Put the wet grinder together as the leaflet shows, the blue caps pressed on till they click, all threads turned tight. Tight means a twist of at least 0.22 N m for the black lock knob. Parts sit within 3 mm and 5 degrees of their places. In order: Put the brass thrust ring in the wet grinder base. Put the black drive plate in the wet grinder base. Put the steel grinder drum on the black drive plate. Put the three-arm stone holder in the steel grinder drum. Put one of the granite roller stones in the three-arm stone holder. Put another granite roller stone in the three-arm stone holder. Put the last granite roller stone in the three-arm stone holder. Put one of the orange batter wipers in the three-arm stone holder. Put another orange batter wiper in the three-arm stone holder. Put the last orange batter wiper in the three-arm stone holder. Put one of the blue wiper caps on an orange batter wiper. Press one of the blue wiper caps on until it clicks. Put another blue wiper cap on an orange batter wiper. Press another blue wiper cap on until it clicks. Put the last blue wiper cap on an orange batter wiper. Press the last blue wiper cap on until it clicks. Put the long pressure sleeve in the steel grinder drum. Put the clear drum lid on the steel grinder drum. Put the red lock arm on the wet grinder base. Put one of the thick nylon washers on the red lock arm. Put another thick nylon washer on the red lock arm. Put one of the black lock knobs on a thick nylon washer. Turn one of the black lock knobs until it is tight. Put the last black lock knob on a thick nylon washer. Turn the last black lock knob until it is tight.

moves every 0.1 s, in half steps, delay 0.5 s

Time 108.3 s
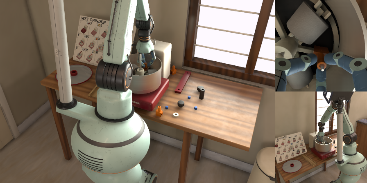C538 R507702576503600505565494576017t500484646i515507646m486508646e490571521

R500494504
R502466505
R503436508500502500500i503505502
R511418511497508501500i502503501
R519410516497514501500t500496500i502500500m496502500
R535414530497524503500
R548426541494532504500t500496501i501499500
R561446553492542503500m498501500
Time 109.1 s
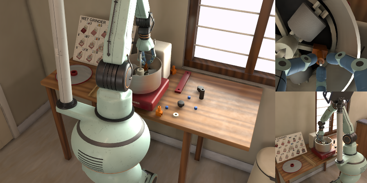C538 R507697577503600506565494576019t500484646i516511646m486508646e489570519

R571462559492548503500
R576474563490550503500t500499500
R576480563490550503500
R575486565491552501500
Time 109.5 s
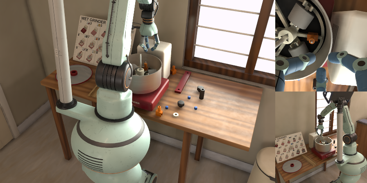C538 R513678582502600503575496566025t500480646i519512647m483510646e488566511

R575492565492550499500
R574508562492550499500
R567528558492544499500
R553558545494534498500
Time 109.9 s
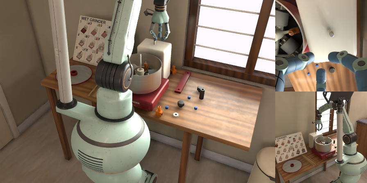C538 R528670595499600496594503535027t500478647i519511647m482511646e495573521

R534584529496522498500
R517596516498512499500
R506600507
R503602503501502498500
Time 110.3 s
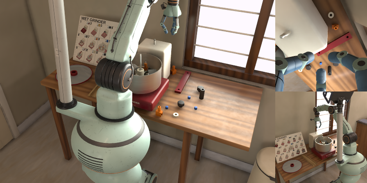C538 R544670608495599490600504497028t500478647i519511647m482511646e506589536

R503602503
R501598503
R499588502
R499572502
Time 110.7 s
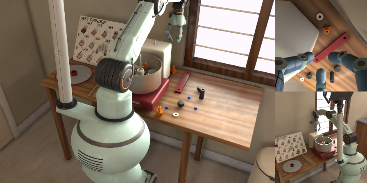C538 R551688613494599489598504482028t500478647i519511647m482511646e513606546

R501548503
R500528500
hold
hold
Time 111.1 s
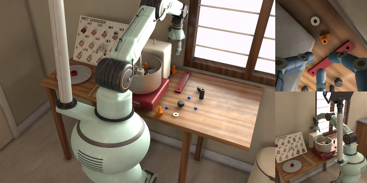C538 R551709613495599489598503482028t500478647i519511647m482511646e515613549

R500502500
R500506500496502500500
R503526499494504500500
R503544497491506501500
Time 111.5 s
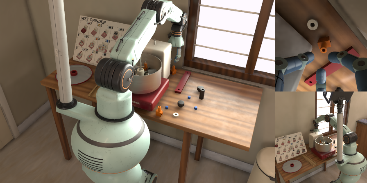C538 R551718613495599490598503483028t500478647i519511647m482511646e516618551

R504548500
R504546502
R500540500
R500534500t500506500i495496500m504497500
R500522500t500503500i498498499m501499500
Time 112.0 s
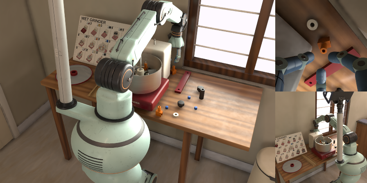C538 R551720613495599489598503482028t500478647i519511647m482511646e516620552

Rt500505498i493496497m506497498
Rt500505500i495497500m504498500
Rt500504501i497499501
Rt500503501i498499501m502499501
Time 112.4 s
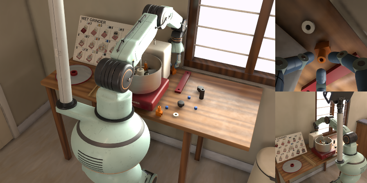C538 R552729613495599489598503482028t500478647i519511647m482511646e517625553

Rt500504500i497498500m503498500
Rt500503499i497498499m502499499
Rt500506497i492495496m507496496
Rt500510494i487493492m512493492
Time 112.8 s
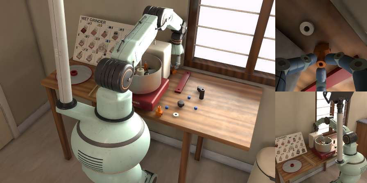C538 R552731613495599489598503482016t500484646i513508645m486508645e518626553

Rt500510494i487492491m513492492
Ri488493492m512493493
hold
hold
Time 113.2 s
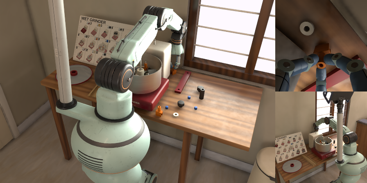C538 R552731613495599489598503482012t500487647i512507647m487507647e518626553

R500488500
R500466500
R500428504
R500396506
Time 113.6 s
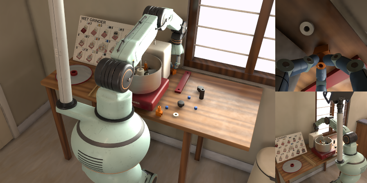C538 R552731613495599489598503482009t500488646i510506646m489507645e518626553

R500384504
R502382505
R502382505
R500386504
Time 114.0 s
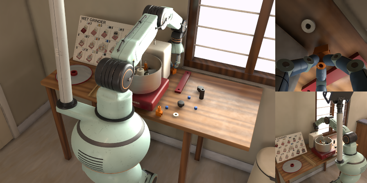C538 R552727612495599486598503482009t500488646i510506646m489507645e517626553

R501388503
R501386503
R496386500
R488390493498508506500
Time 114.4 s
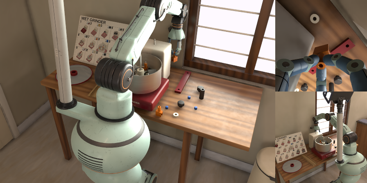C538 R552701613496599487598501483009t500488646i510506646m489507645e514611549

R470404477497512503500
R451420461497514501500
R433442447500516500500
R422464438500518500500
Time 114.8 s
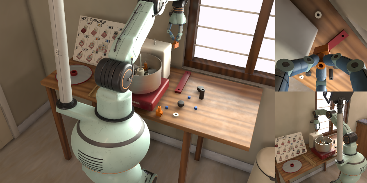C538 R551680613496599487598501482009t500488646i510506646m489507645e513605546

R419484435500520500500
R418494436499518502500
R418498436499518502500
R416500436500520500500
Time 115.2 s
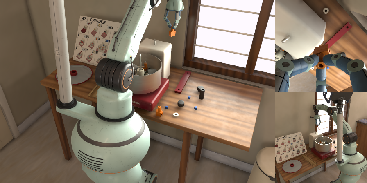C538 R544661607494599487596502474009t500488646i510506646m489507645e508594540

R417500434500520500500
R417498434500518500500
R417498434500518500500
R418500436499518502500
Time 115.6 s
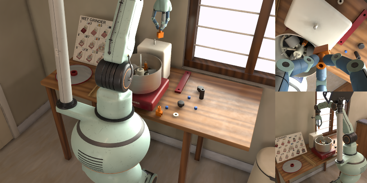C538 R525657593492599488592502460009t500488646i510506646m489507645e497575524

R416506436499520502500
R420518437499518502500
R432540444499516502500
R446564457497512501500
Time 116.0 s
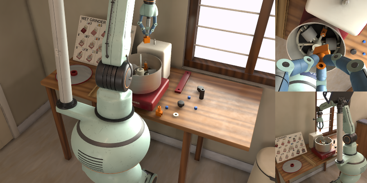C538 R507657579492599490585502447009t500488646i510506646m489507645e487565509

R470578479497506501500
R491582494500502500500
R500570500
R500550500
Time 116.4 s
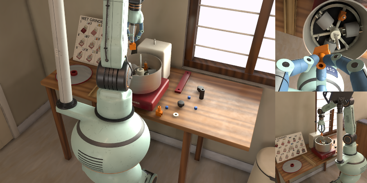C538 R488660565490599492577502436009t500488646i510506646m489507645e481559494

R500526500
hold
hold
hold
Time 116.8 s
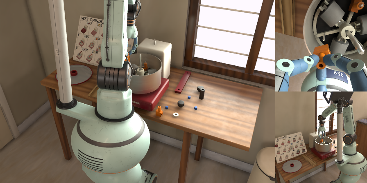C538 R483677560490599491574502433009t500488646i510506646m489507645e481560497

R499510502505504498500
R498522504509508495500
R499530502506506496500
R500532500
R500530500
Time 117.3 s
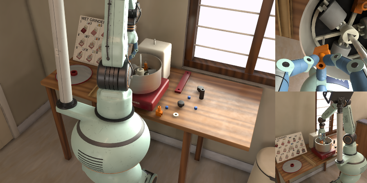C538 R483682560490599492574502433009t500488646i510506646m489507645e482561501

R500528500
R500532500503500497500
R500536500506500496500
R498534499506500496500
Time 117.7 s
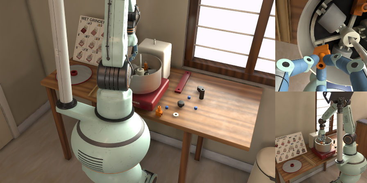C538 R483686561492600496571503430009t500488646i510506646m489507645e482562502

R500530500505500498500
R501526503
R501522503500502500500
R499512502
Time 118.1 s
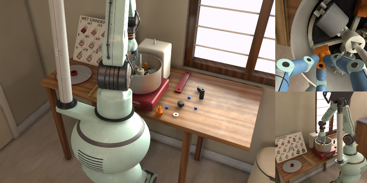C538 R483693561493600497571503430009t500488646i510506646m489507645e482563507

R500504500
hold
hold
Rt500507497i491495495m509495495
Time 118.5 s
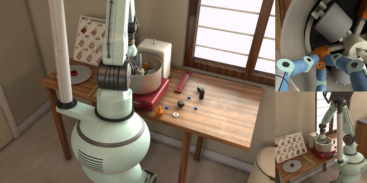C538 R483700561494600500572504430009t500488646i510506646m489507645e483565512

Rt500502499i497498499m503498499
Rt500499500i501501500m499500500
Rt500497500i503502500m497502500
Rt500497500
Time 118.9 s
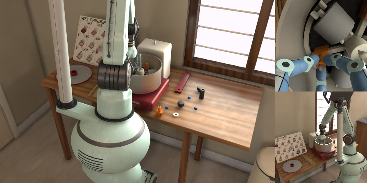C538 R483702561495600500571504430009t500488646i510506646m489507645e483566513

Rm498501500
hold
Rm501500500
Rt500499500m501500500
